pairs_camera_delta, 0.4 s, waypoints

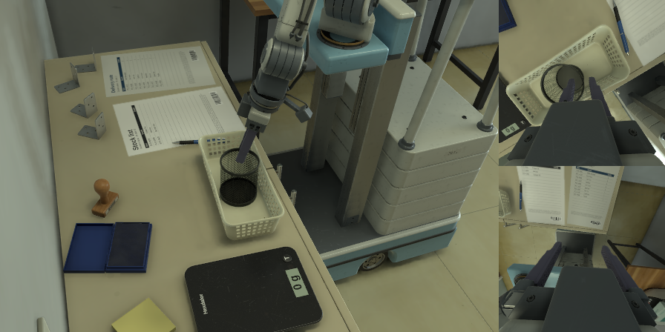R -122 -535 1243, -5 73 68, -35 -65 67, 80. L -14 -31 1091, -30 66 69, 17 -67 72, 28. Camera 1638, 5 -73 -68

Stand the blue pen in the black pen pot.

R: position x=+0 y=+0 z=+0 | L: position x=+0 y=-15 z=-9 grip=+1
